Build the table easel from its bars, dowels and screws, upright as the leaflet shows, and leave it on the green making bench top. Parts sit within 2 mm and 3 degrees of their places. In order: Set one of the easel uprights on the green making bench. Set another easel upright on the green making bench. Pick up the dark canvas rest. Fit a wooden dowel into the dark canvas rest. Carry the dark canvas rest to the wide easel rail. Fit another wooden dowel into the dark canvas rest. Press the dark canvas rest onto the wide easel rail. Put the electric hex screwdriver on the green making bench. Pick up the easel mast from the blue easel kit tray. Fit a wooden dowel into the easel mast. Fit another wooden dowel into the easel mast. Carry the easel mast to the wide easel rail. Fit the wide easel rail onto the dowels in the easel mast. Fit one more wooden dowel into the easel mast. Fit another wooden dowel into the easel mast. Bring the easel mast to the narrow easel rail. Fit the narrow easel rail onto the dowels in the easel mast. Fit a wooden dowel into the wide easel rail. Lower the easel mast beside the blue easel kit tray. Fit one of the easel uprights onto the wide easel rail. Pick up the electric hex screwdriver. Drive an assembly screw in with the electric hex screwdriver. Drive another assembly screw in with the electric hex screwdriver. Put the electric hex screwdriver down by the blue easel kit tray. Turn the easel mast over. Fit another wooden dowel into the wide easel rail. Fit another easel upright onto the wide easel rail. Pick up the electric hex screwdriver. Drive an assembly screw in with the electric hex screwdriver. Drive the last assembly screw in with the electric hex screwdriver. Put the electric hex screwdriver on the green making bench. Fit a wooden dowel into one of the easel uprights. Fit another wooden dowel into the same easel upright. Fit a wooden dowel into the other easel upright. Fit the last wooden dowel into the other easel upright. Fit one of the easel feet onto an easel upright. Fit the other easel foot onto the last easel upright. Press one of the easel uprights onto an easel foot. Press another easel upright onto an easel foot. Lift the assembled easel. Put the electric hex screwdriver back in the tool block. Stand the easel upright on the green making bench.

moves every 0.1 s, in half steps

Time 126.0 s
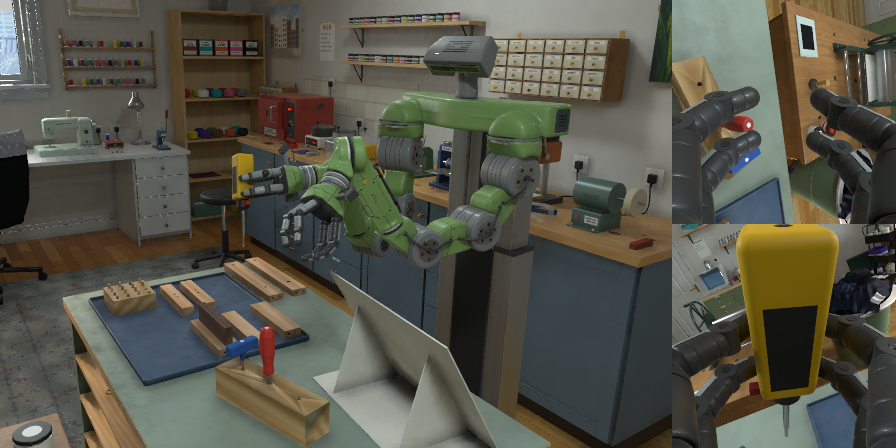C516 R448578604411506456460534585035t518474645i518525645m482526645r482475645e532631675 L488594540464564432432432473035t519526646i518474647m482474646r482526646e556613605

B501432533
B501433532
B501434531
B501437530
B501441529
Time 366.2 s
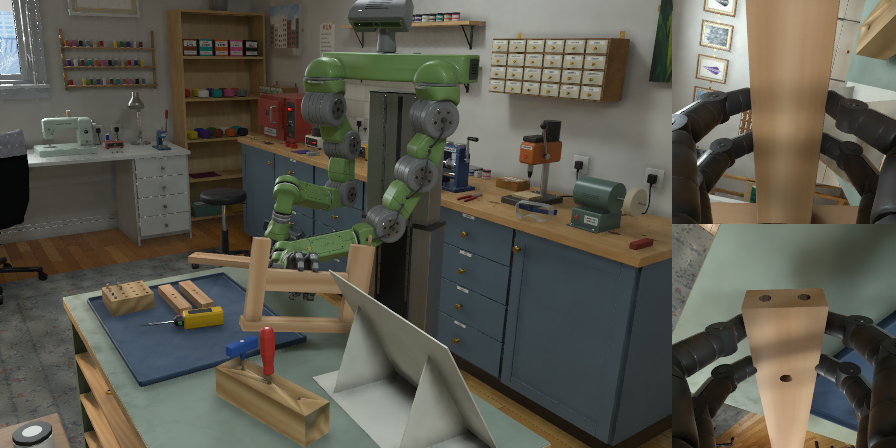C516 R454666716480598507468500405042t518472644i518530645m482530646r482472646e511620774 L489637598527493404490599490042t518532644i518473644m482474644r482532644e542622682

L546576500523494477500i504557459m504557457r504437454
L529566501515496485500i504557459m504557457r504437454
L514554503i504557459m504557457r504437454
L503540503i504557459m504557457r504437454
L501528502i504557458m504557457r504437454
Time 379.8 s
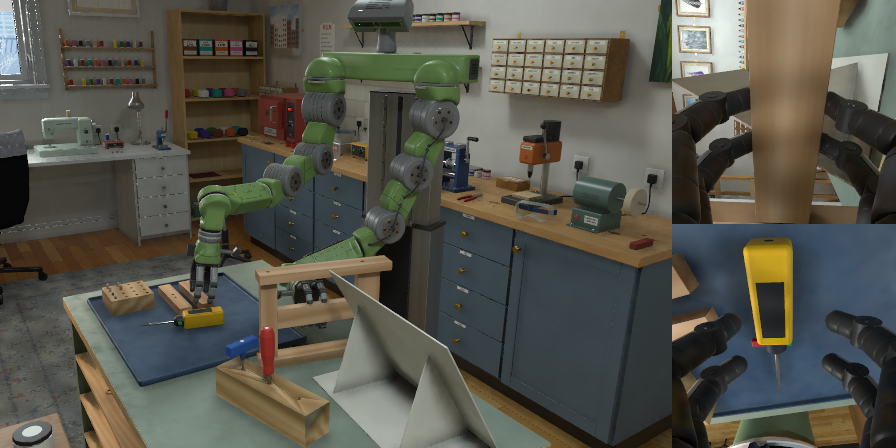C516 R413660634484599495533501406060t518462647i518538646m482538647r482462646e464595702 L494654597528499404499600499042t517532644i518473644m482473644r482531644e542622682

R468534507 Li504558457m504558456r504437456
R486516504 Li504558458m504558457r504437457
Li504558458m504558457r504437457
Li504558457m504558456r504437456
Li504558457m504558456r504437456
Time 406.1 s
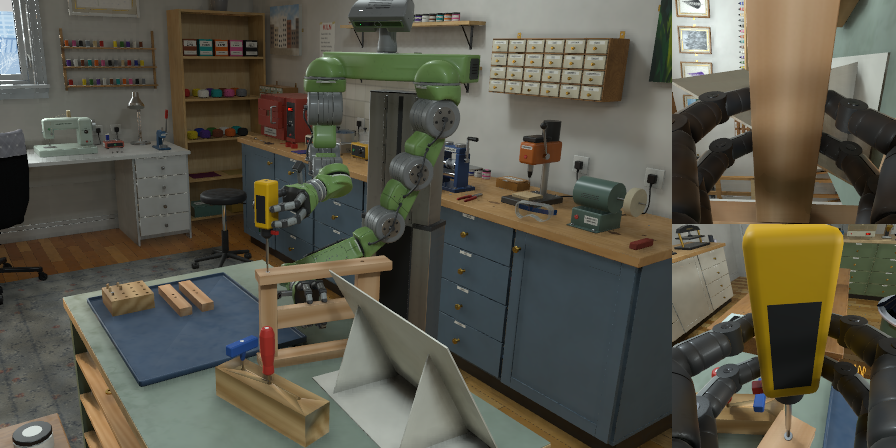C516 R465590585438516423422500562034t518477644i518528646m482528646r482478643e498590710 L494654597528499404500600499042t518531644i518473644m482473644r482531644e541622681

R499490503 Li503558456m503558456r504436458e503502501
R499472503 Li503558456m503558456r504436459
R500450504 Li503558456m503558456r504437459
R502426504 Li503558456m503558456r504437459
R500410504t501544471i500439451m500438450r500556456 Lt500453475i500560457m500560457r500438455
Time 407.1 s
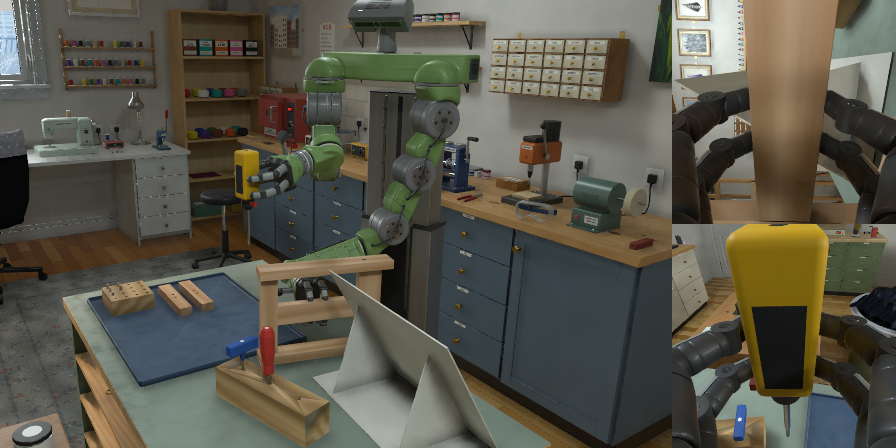C516 R451573586428519433432500573034t518475645i518525644m482525644r482475645e496580704 L494651598526500403499600500042t518531644i518473644m482473644r482531645e546624683

R392518528498524501500 L494434546497528499500
R394520533498524501500 L492434567497542499500
R396522537500524500500 L491438578497552499500
R398524540500522500500 L488446582497556497500
R398530542500522500500e465500496 L488458582495558498500e561504515
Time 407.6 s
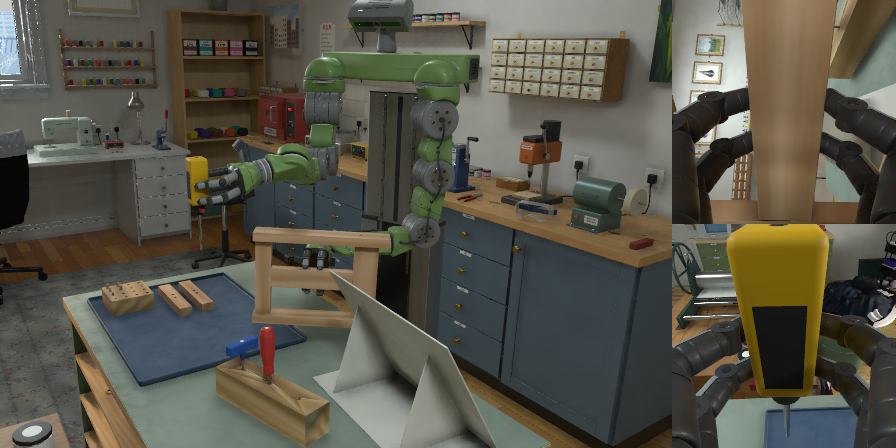C516 R422579594415519450449500586034t518475645i518525644m482525644r482475645e487582701 L490637614488500401499600500042t519531644i518473644m482473644r482532645e573629693

R399532544500522500500 L485470581496558500500e606492517
R401534548501522502500 L487486580497560499500e603486516
R405536553500520500500 L487500580497560499500e593482514
R412540558500520500500 L487512580497558499500
R414540562500520500500i500442459m500441458r500559449 L486524578497558499500
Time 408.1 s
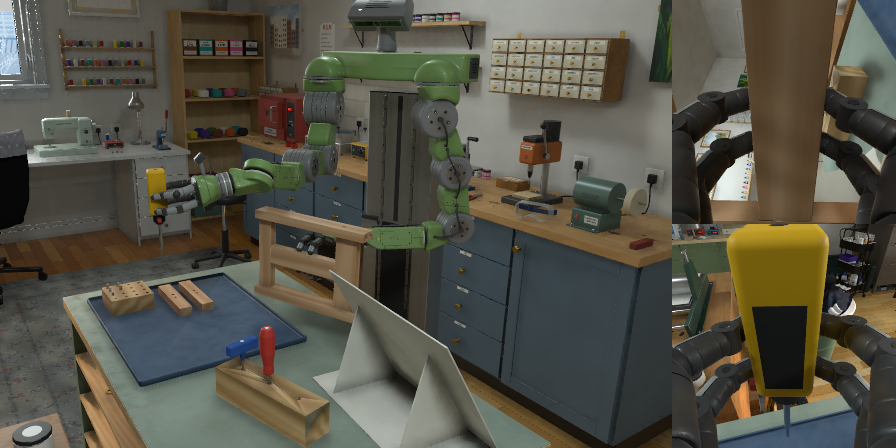C516 R395589606407519468467500594034t518475645i518525644m482525644r482475645e478583700 L485635635439498421498600500042t519531644i518473644m482473644r482532645e599626697

R416544563501520502500 L485534576497556499500
R417546565499520503500 L488542567497548499500
R422552567498518501500i500441457m500440456r500558450 L490550548499534498500
R426550570500518500500 L493554529499522498500
R429552573500518500500i500439455m500439454r500557451 L497548514
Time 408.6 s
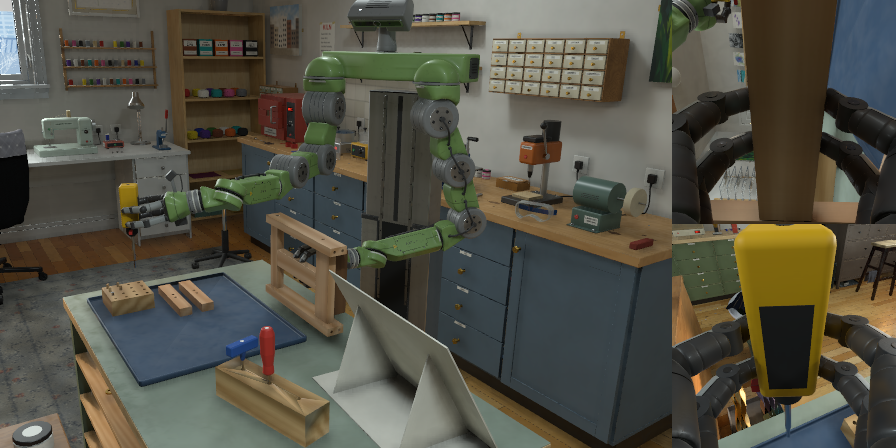C516 R373603624403518484484500599034t518477644i518527645m482527645r482477644e470588702 L481647651414498449498600500042t520531644i518473644m482473644r482532645e606623701

R432554574500518500500 L502540504
R437556576501516502500 L502526499
R440554577501516502500 L503518501
R445556579500516500500 L503508501
R447556578500516500500 L503506501
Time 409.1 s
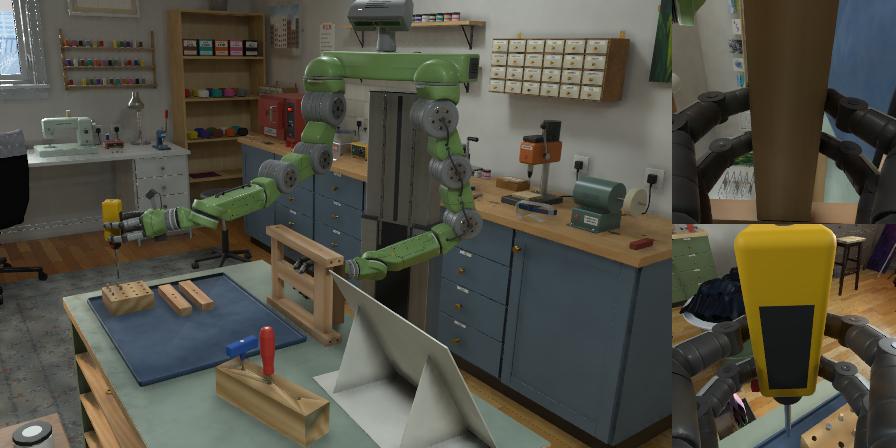C516 R355618644402517500500499600034t518477644i518527645m482527645r482477644e462593705 L480654651414498450498600499042t519531644i518473644m482473644r482531645e603624701

R452556576500516500500
R461548565500512500500
R474532546500508500500
R486516528500506500500
R497504512
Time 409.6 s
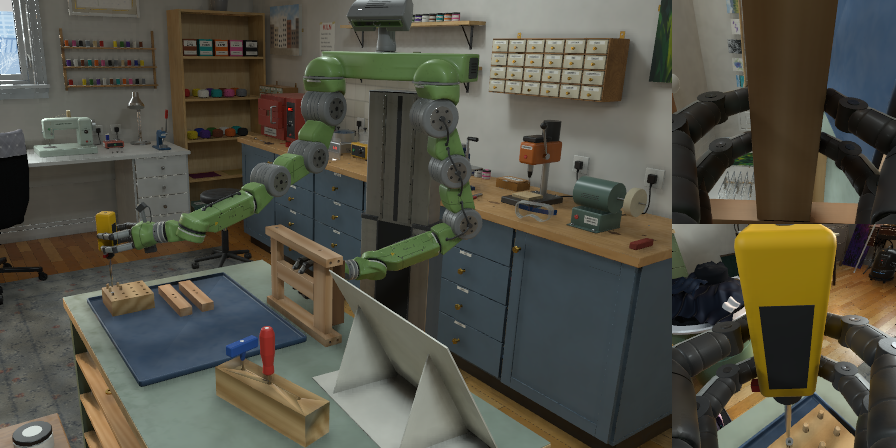C516 R345630659402517510510499600034t518477644i518527645m482527645r482477644e456595707 L480654651414498450499600499042t519531644i518472644m482473644r482531645e603624701

hold
hold
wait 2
R504496498
R505494498
R505494498
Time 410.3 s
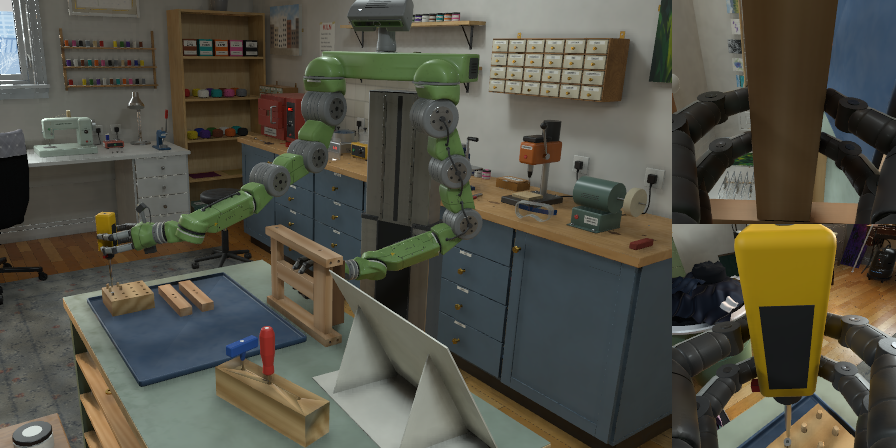C516 R345630659402518510510499599034t518477644i518527645m482527645r482477644e455595707 L480654651414498450499600499042t519531644i518472644m482473644r482531645e603624701

hold
hold
R504500500
R503504501 Lt499452473i501559458m501558458r501437455
R503508501 Li501559458m501558458r501437455
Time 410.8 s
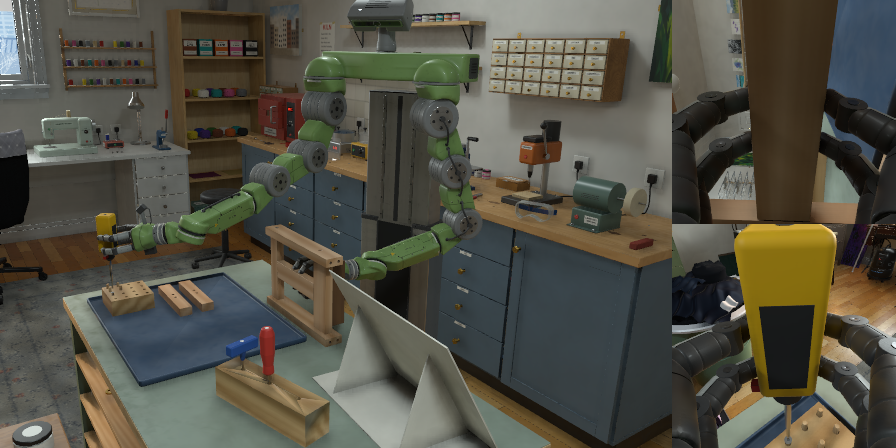C516 R345631659402518510510499599034t518477644i518527645m482527645r482477644e455595707 L480654651414498450499600499042t519531644i518472644m482473644r482531645e603624701

R503510501 Li501559458m501558458r501437455
R504510500 Li501559458m501559458r501437455
R504506498 Li501559458m501559458r501437455
R504506500 Li501559458m501559458r501437455
R503504501 Li501559458m501559458r501437455
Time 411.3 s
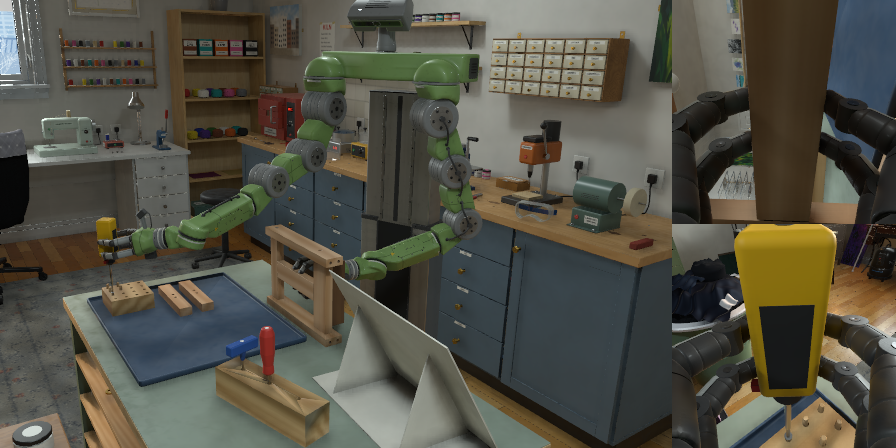C516 R345635658402518510510499599034t518477644i518527645m482527645r482477644e455596706 L480654651414498450499600499042t518531644i518472644m482472644r482531645e603624701

R503504501t500545469i501439456m501439455r500557450 Li501559458m501559457r501438455
Li501559458m501559457r501437455
Li501559458m501559457r501438455
Li501559458m501559457r501438455
Li501559458m501559457r501438455
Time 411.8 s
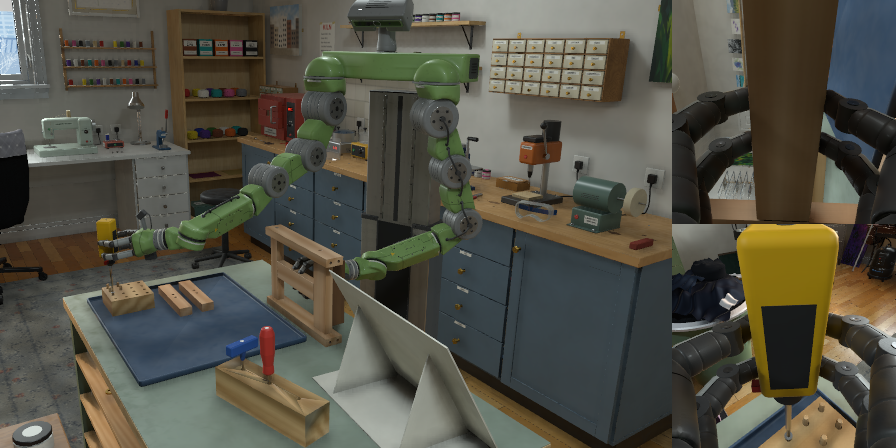C516 R345635658402517510510499600034t518477644i518528645m482528645r482477644e454596706 L480654651414498450499600499042t518531644i518472644m482472644r482531645e603624701

Li501559458m501559457r501438455
Li501559458m501559457r501438455
R503492501 Li501559458m501559457r501438455
R503484501 Li501559458m501559457r501438455
R503478501 Li501559458m501559457r501438455
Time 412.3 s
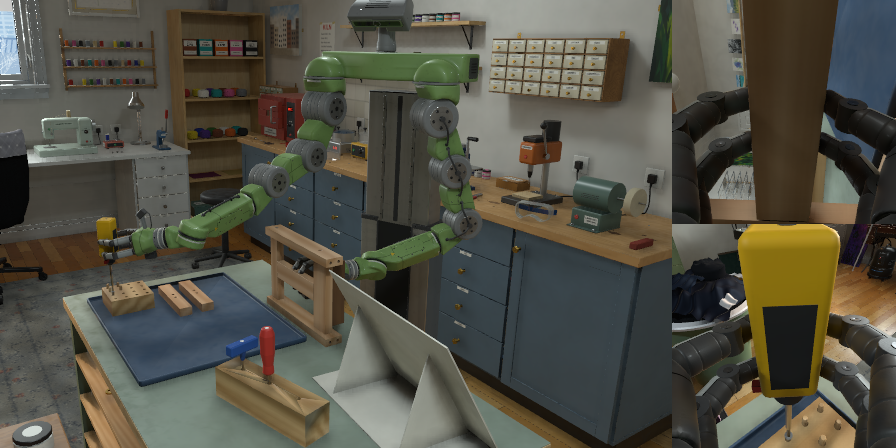C516 R345634659402518510510499600034t518478644i518528645m482528645r482478644e455596706 L480654651414498450499600499042t518531644i518472644m482472644r482531644e603624701

R503474501t500544471i501438455m501438454 Li501559459m501559458r501438456
R504482500 Li501559459m501559458r501438456
Li501559458m501559457r501438455
Li501559458m501559457r501438455
Li501559458m501559457r501438455
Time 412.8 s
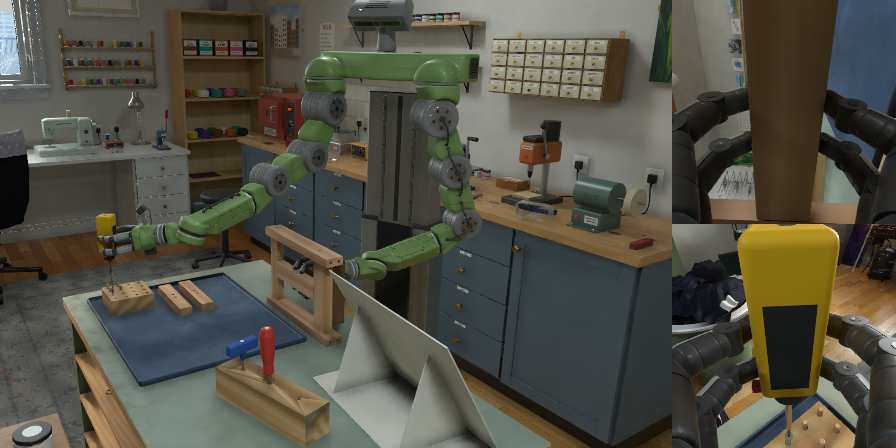C516 R345632658402518510510499600034t518477644i518528645m482528645r482478644e455595707 L480654651414498450499600499042t518531644i518472644m482472644r482531644e603624701

R503494501 Li501559458m501559457r501438455
R503490501 Li501559458m501559457r501438455
R503484501 Li501559458m501559457r501438455
R504470500 Li501559458m501559457r501438455
R504456500 Li501559458m501559457r501438455
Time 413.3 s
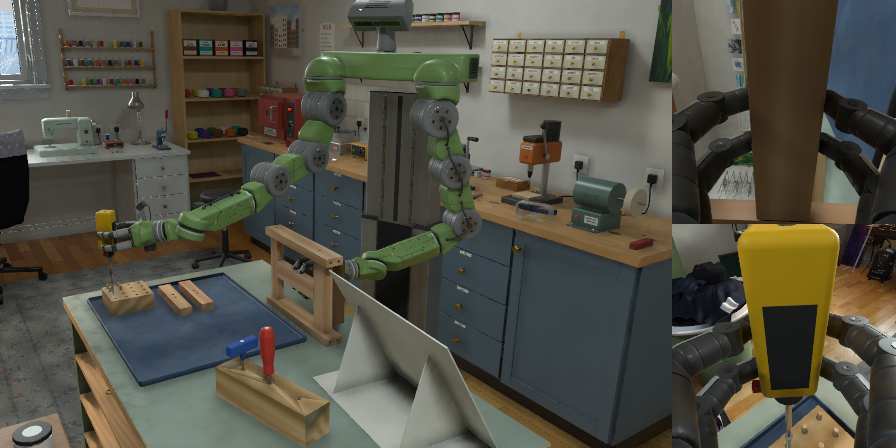C516 R345628658402518510510499600034t518477644i518528645m482528645r482478644e456595707 L480654651414498450499600499042t518531644i518472644m482472644r482531644e603624701

R506440499 Li501559458m501559457r501438455
R511430495498498501500 Li501559458m501559457r501438455
R521414484498496501500 Li501559458m501559457r501438455
R533406475501494502500 Li501559458m501559457r501438455
R538398468501492502500 L504496500i501559458m501559457r501438455
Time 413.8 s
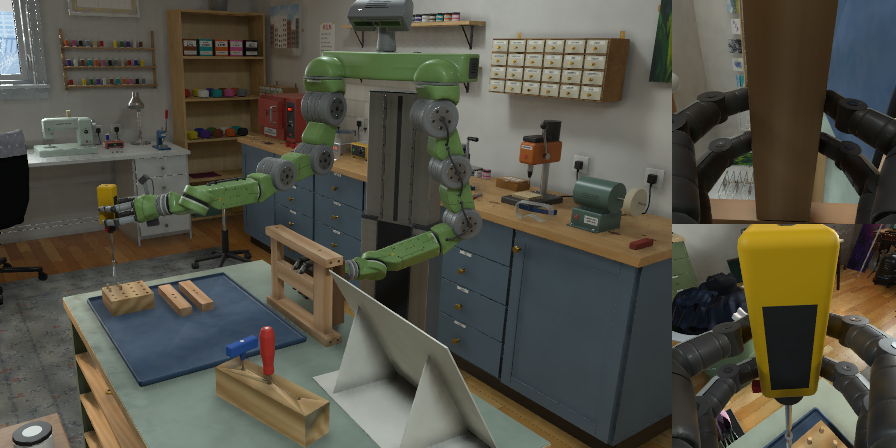C516 R349607654402517506506500600034t518477644i518528645m482528645r482478644e460591710 L480654651414498450499600499042t518531644i518472644m482472644r482531644e603624701

R544396466500490500500 L505486502i501559458m501559457r501438455
R548392464500490500500 L501466506500502504500i501559458m501559457r501437455
R550394465501488502500e521462497 L490442513496504511500i502558459m501558458r501437455e503500501
R553394466501488502500 L469430529490510517500i502558458m502558458r501437455e489508490
R553398466500488500500 L451434543487516521500i502558459m502558459r501437455
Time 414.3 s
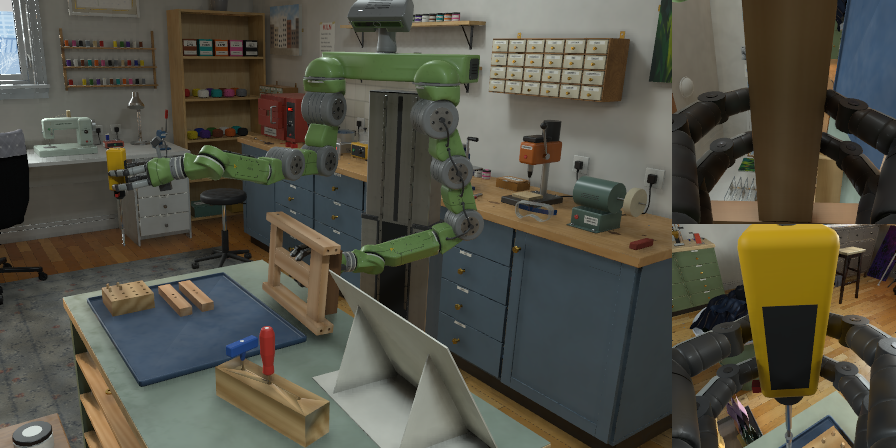C516 R362580644402517495495499600034t518477644i518528645m482528645r482478644e466583710 L476644655412490454491599496042t519531644i518473644m482473644r482532644e604625700

R553400466500488500500 L429442542485524522500i502558459m502558459r501437455
R556404464500488500500 L410454533488530518500i502558459m502558459r501437455
R559414465500486500500 L403470514491532508500i502558458m502558458r501437455
R562420466498486501500 L404482494494530501500i502558458m502558458r501437455
R568430466498486501500 L409492477497526493500i502558459m502558459r501437455
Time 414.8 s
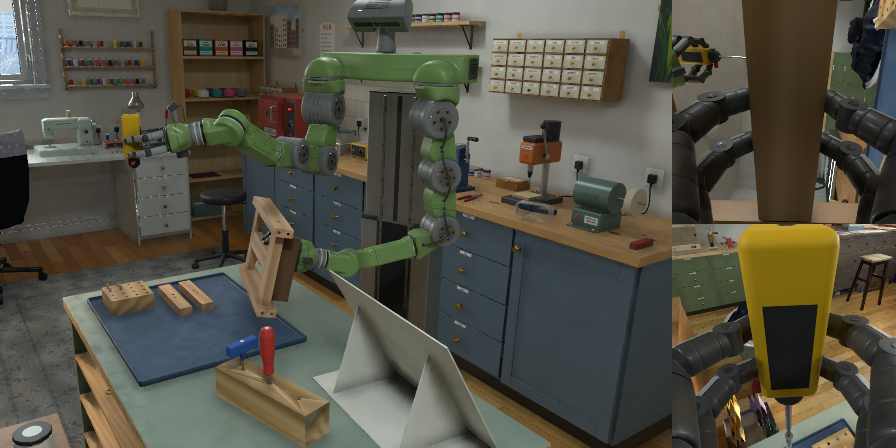C516 R377558634403517483483500599034t518477644i518528645m482528645r482478644e472575708 L452637660405478480479598494042t519531644i518473644m482473644r482532644e586629697

R574436465500484500500e522488490 L412500464499524487500i502558459m502558459r502437455e448502486
R582450464500482500500e525498491 L416506454501522482500i502558459m502558459r502437455e404500461
R594468461500480500500e530514493 L416516443502520479500i502558458m502558458r502437455e400488452
R601490460500478500500e535524500 L424520442502514479500i502558459m502558459r502437455
R601518462500478500500e536538506 L447532453502510484500i502558459m502558458r502437455
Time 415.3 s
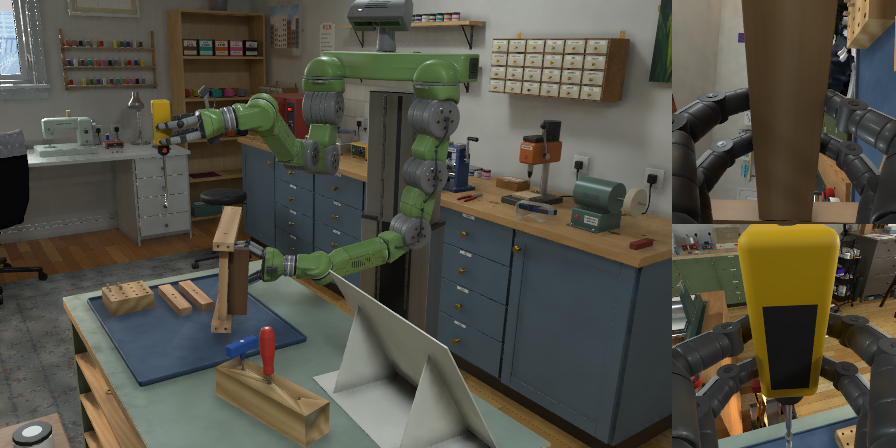C516 R400550622408518466465499594034t518477644i518528645m482528645r482478644e479576707 L431642647400494496494600499042t519531644i518473644m482473644r482532644e562628687

R599542467500480500500 L469536470501506488500i502558459m502558458r502437455
R596558475500480500500 L489540485i502558458m502558458r502437455
R590564480498480501500 L498530496i502558459m502558459r502436455
R583572485498482501500 L503526503i502558459m502558458r502437455
R570566489500486500500 L502514504i502558459m502558459r502436455
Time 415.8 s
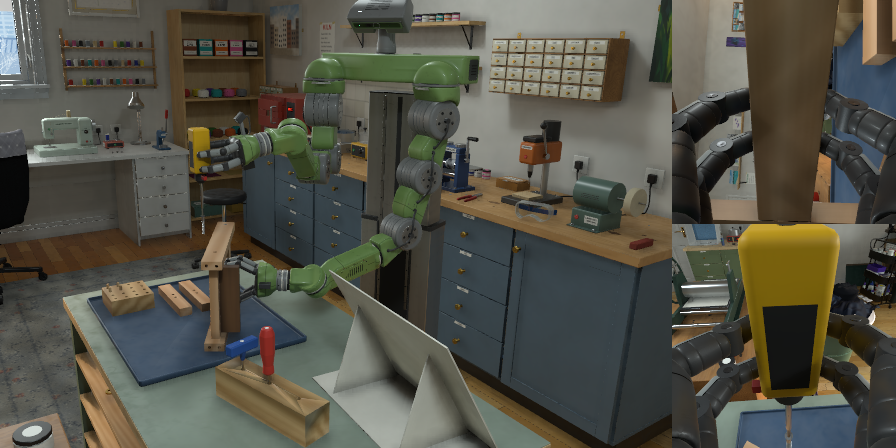C516 R424566615415517450449500586034t518477644i518528645m482528645r482478644e489587715 L428652644400497498497600500042t518531644i518473644m482473644r482531644e554627682

R547548493500490500500 L501508502t500451473i502558459m502558458r502437455
R526530495 L503506501i502558459m502558458r502437455
R513514499500498500500 Li502558459m502558458r502437456
Li502558459m502558458r502437456
Li502559459m502558458r502437456
Li502559459m502558458r502437456
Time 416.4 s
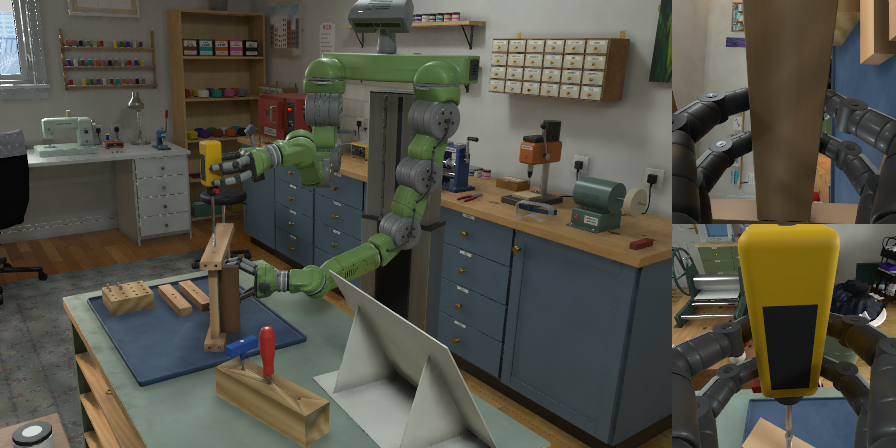C516 R429572614417517447447500584034t518477644i518528645m482528645r482478644e491591718 L427653645400498498498600499042t519531644i518472644m482473644r482531644e553627681

Li502559458m502558458r502437456
Li502559458m502558458r502437456
Li502559458m502558458r502437456
R502498504 Li502559458m502558458r502437456
Li502559458m502558458r502437456
Li502559458m502558458r502437456
Li502559458m502558458r502437456
Li502559458m502558458r502437456
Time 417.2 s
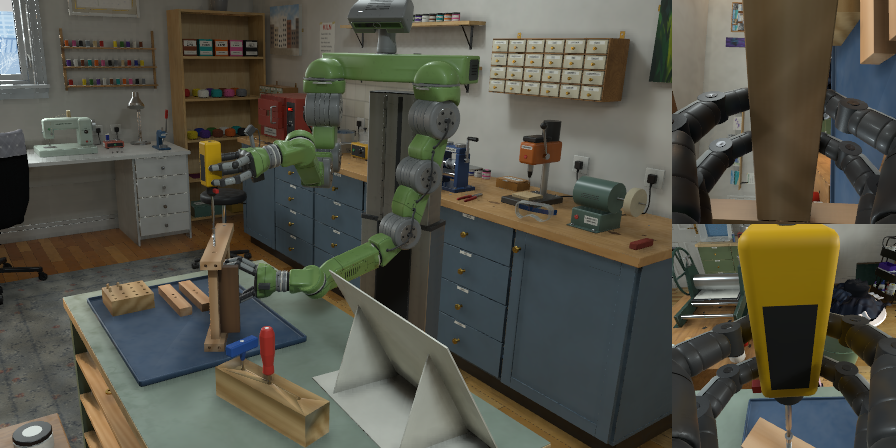C516 R428572614417517447447500584034t518477644i518528645m482528645r482478644e491591718 L427653645400498498498600499042t519531644i518472644m482473644r482531644e553627681

R502500499 Li502559458m502558458r502437456
R499504498502500499500 Li502559458m502558458r502437456
R499504498 Li502559458m502558458r502437456
Li502559458m502558458r502437456
Li502559458m502558458r502437456
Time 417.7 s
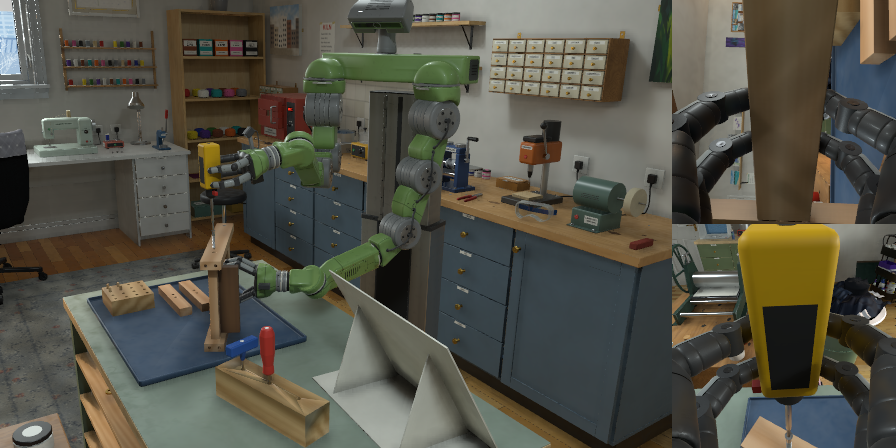C516 R428574614417518448447499584034t518477644i518528645m482528645r482478644e491591717 L427653645400498498498600499042t519531644i518472644m482473644r482531644e553627681

Li502559458m502558458r502437456
Li502559458m502558458r502437456
R503498503 Li502559458m502558458r502437456
R502500505499500503500 Li502559458m502558458r502437456
R502500505 Li502559458m502558458r502437456
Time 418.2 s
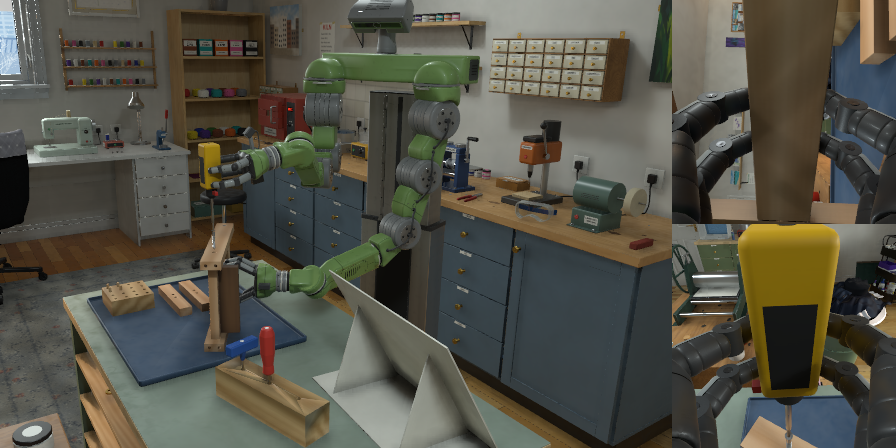C516 R428574614417517447447499584034t518477644i518528645m482528645r482478644e491592718 L427653645400498498498600499042t519531644i518472644m482473644r482531644e553627681

R502502505498500501500 Li502559458m502558458r502437456
R502504505 Li502559458m502558458r502437456
R502508504 Li502559458m502558458r502437456
R503510501 Li502559458m502558458r502437456
R503512501 Li502559458m502558458r502437456
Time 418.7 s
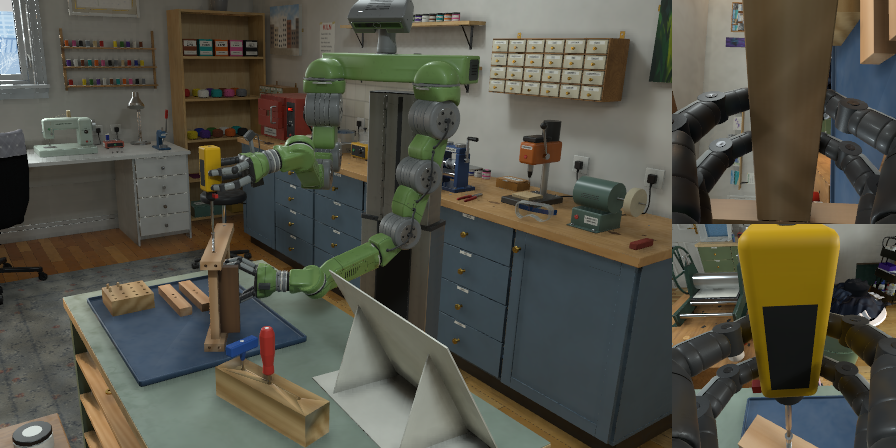C516 R428576615417517447447500584034t518478644i518528645m482528645r482478644e491593719 L427653645400498498498600499042t519531644i518472644m482473644r482531644e553627681

R503514501 Li502559458m502558458r502437456
R503516501 Li502559458m502558458r502437456
R503514501 Li502559458m502558458r502437456
R503512503 Li502559458m502558458r502437456
R502506504 Li502559458m502558458r502437456
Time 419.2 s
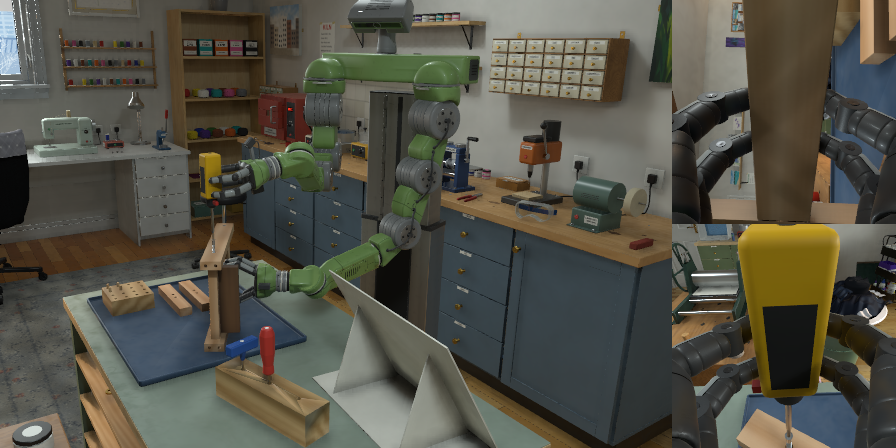C516 R428580615417517447447500585034t518478644i518528645m482528645r482478644e491595720 L427653645400498498498600499042t519531644i518472644m482473644r482531644e553627681

R501502502 Li502559458m502558458r502437456
R503500501 Li502559458m502558458r502437456
R503502501 Li502559458m502558458r502437456
R503502501 Li502559458m502558458r502437456
Li502559458m502558458r502437456
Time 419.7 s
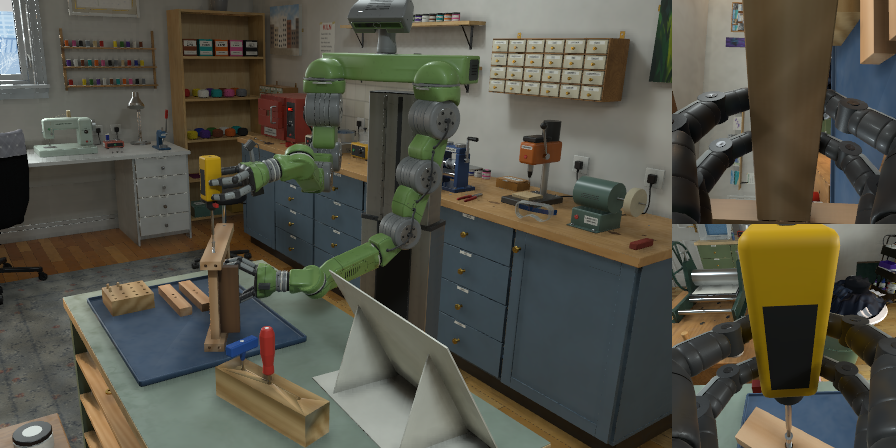C516 R428582615417517447447500584034t518478644i518528645m482528645r482478644e491595720 L427653645400498498498600499042t519531644i518472644m482473644r482531644e553627681

R503500503 Li502559458m502558458r502437456
Li502559458m502558458r502437456
R503500501 Li502559458m502558458r502437456
R503500501 Li502559458m502558458r502437456
R501502502 Li502559458m502558458r502437456
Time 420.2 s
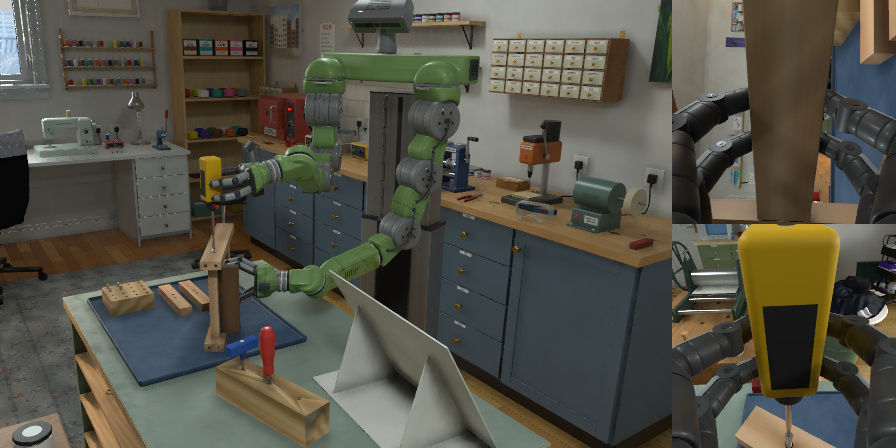C516 R428582615417517447447500584034t518478644i518528645m482528645r482478644e491595720 L427653645400498498498600499042t519531644i518472644m482473644r482531644e553627681

Li502559458m502558458r502437456
R503504501 Li502559458m502558458r502437456
R503504501t500544472i501438454m501438454r501556450 L504504500500500500500i502559458m502558458r502437456
R503506501 Li502559458m502558458r502437456
Li502559458m502558458r502437456
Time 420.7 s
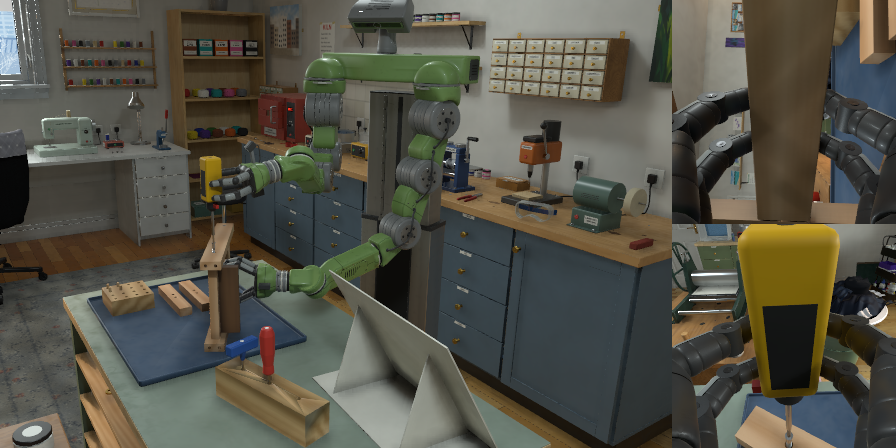C516 R428582615417516447447500585034t518477644i518528645m482528645r482478643e491596720 L428653644400498498498600499042t519531644i518472644m482473644r482531644e553627681

R501508502 Li502559458m502558458r502437456
R500510500 Li502559458m502558458r502437456
Li502559458m502558458r502437456
R501512502 Li502559458m502558458r502437456
R501512502 Li502559458m502558458r502437456
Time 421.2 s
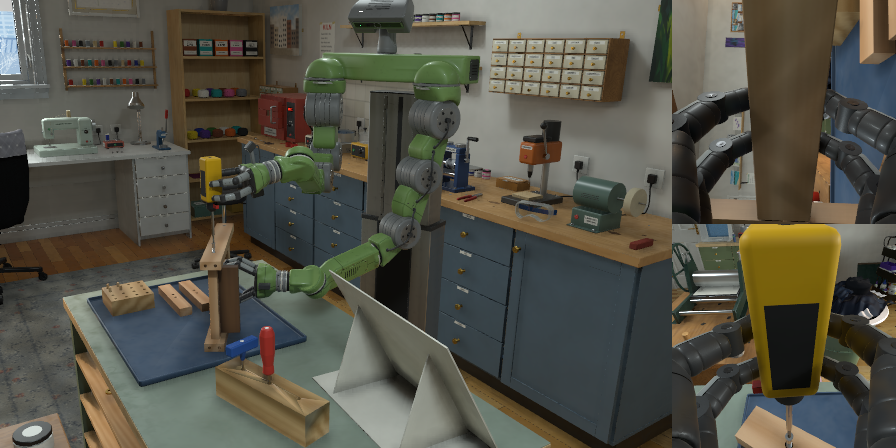C516 R428582615417516447446500584034t518478644i518528645m482528646r482478643e491596721 L428653644400498498498600499042t519531644i518472644m482473644r482531644e553627681

Li502559458m502558458r502437456
R500514500 Li502559458m502558458r502437456
Ri501438453m501437453r501555451 Li502559458m502558458r502437456
R501514502 Li502559458m502558458r502437456
Li502559458m502558458r502437456
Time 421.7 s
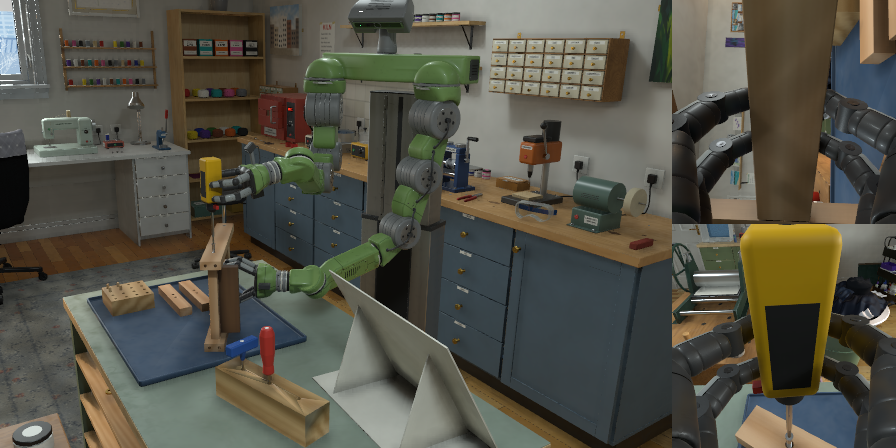C516 R428583615417516446446500584034t518478644i518528646m482528646r482478643e491596721 L427653644400498498498600499042t519531643i518472644m482473644r482531644e553627681

Li502559458m502558458r502437456
Li502559458m502558458r502437456
Li502559458m502558458r502437456
Li502559458m502558458r502437457
R501510502 Li502559458m502558458r502437457
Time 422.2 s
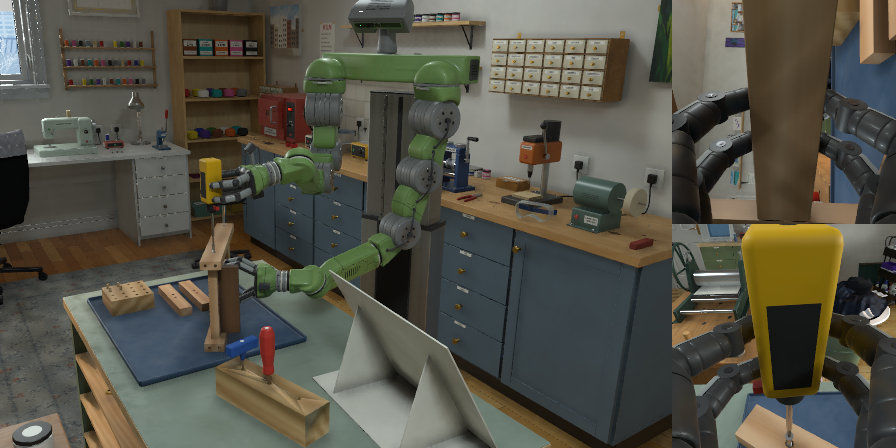C516 R428583615417516446446500584034t518478643i518528646m482529646r482478643e491596721 L427653644400498498498600499042t519531643i518472644m482473644r482531645e553627681

R501512502 Li502559458m502558458r502437457
Li502559458m502558458r502437457
R501512502t501543473i501437452m501436451r501555453 Li502559458m502558458r502437457
R501514502 Li502559458m502558458r502437457
Li502559458m502558458r502437457
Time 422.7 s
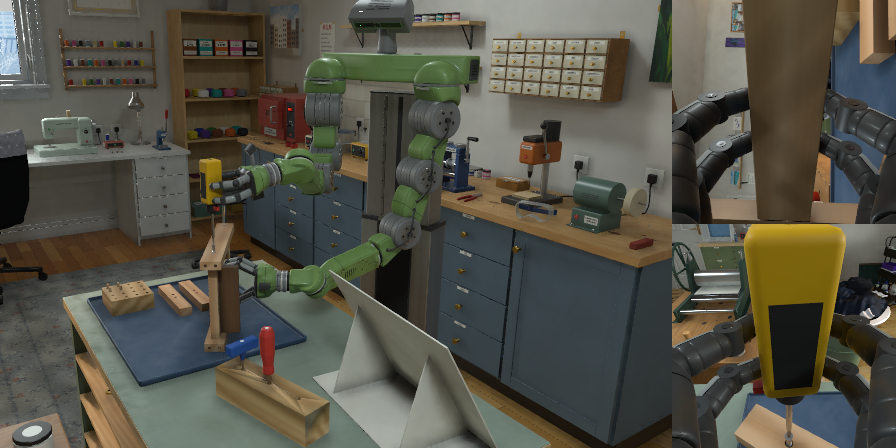C516 R428584615417516446445500584034t519478643i518529646m482529646r482479643e491597721 L428653645400498498498600499042t519531643i518472644m482473644r482531645e553627681

R500514500 Li502559458m502558458r502437457
R500514500 Li502559458m502558458r502437457
R501514502 Li502559458m502558458r502437457
R501516502t499542474i501437451m501436451 Li502559458m503558458r502437457
Li503559458m503558458r502437457
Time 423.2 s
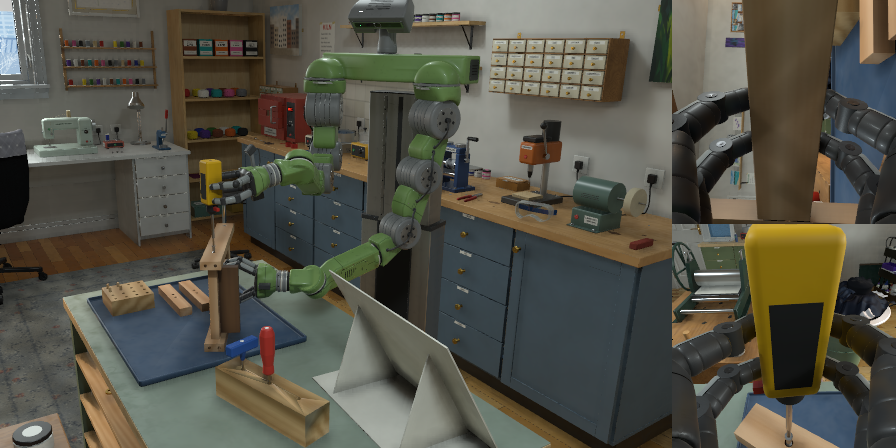C516 R428584615417516446445500584034t518478643i518529646m482529646r482479643e491597721 L428653645400498498498600499042t519531643i518472644m482473644r482531645e553627681

R500516500 Li503559458m503558458r502437457
R500518500 Li503559458m503558458r503437457
R501518502 Li503559458m503558458r503437457
R501518502 Li503559458m503558458r503437457
R501520502 Li503559458m503558458r503437457
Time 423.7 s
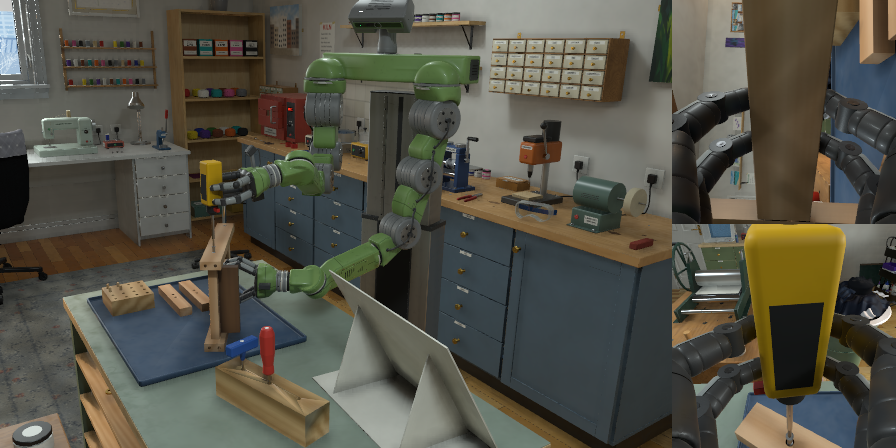C516 R428585615417515446445500584034t518478643i518529646m482529646r482479642e491597722 L428653645400498498498600499042t519531643i518472644m482473644r482531645e553627681

Rt501542474i501437450m501436450r501554454 L503504501i503559458m503558458r503437457
R500520500 Li503559458m503558458r503437457
R498520501 Li503559458m503558458r503437457
R498520501 Li503559458m503558458r503437457
R501520502 Li503559458m503558458r503437457
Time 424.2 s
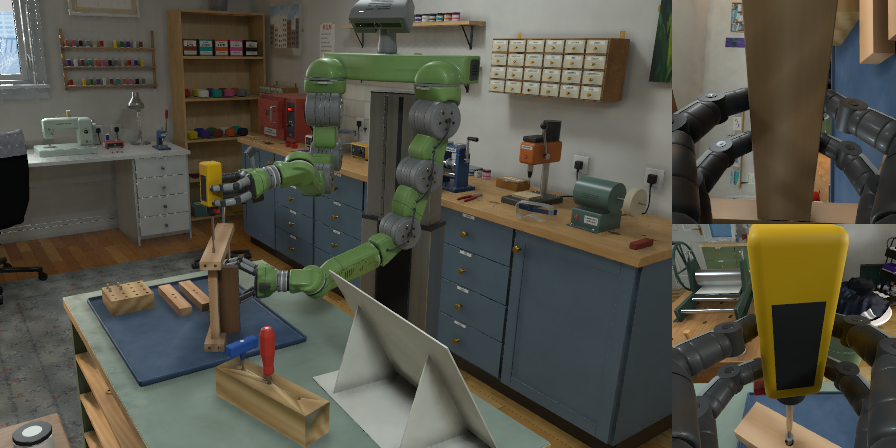C516 R428585615417515446445500583034t519479643i518529646m482529646r482479642e491597722 L428653645400498498498600499042t519531643i518472644m482473644r482531645e553627681

R501520502i501436449m501435449r501554456 Li503559458m503558458r503437457
R501520502 Li503559458m503558458r503437457
R499520503 Li503559458m503558458r503437457
R499522503 Li503559458m503558458r503437457
Rt499541476i501436449m501435449 Li503559458m503558458r503437457
